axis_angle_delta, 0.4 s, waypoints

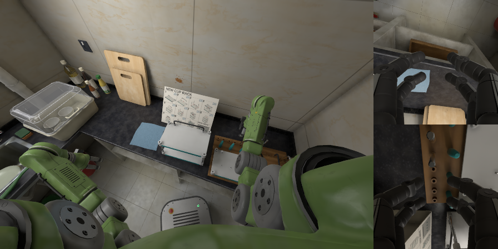R 469 -440 183, -1 1 -100, -90 43 2, 34, tips 18 -25 146, 18 25 147, -18 25 147, -18 -25 147. L 393 435 215, 22 -6 -97, 26 97 0, 32, tips 18 24 147, 18 -24 147, -18 -23 147, -18 24 146. Base. Camera 105 -12 868, 57 -9 -81, -16 -99 0

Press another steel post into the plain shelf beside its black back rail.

right position: -0.3 -2.1 -0.6; rotation: -0.99 -0.01 0.14 0.5; gripper: 3.4; thumb: 0.0 0.0 0.0; index: 0.0 0.0 0.0; middle: 0.0 0.0 0.0; ring: 0.0 0.0 0.0
left position: 0.0 0.0 0.0; gripper: 3.2; index: 0.0 0.0 0.0; middle: 0.0 0.0 0.0; ring: 0.0 0.0 0.0
base: 0.0 0.0 0.0
